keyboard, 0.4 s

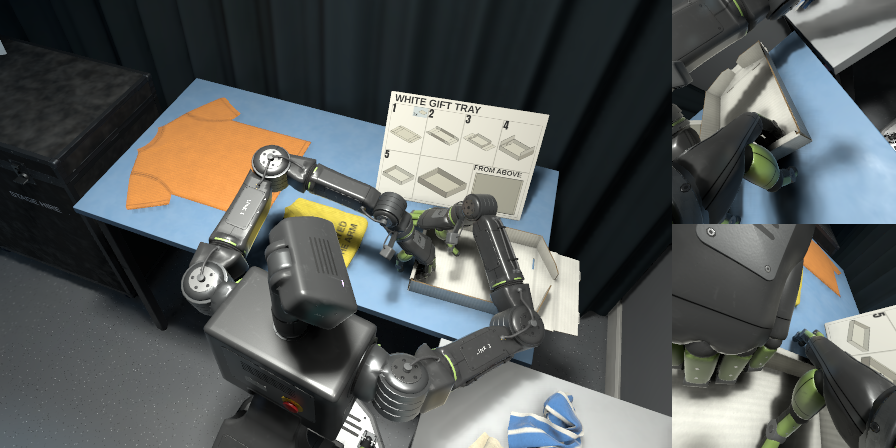R 269 1091 818, 4 100 -2, -83 5 56, 96, tips 15 -36 106, 21 130 107, 4 131 108, -13 131 105, -30 118 91. L 208 1071 712, -13 99 4, -96 -13 24, 34, tips 14 -22 124, 21 -71 125, 4 -71 125, -12 -71 121, -27 -74 109. Base. Camera 1892, 1 78 63, 100 -1 0

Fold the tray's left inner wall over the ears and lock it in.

R> r13 s3 little 1 6 -6 L> a3 r2
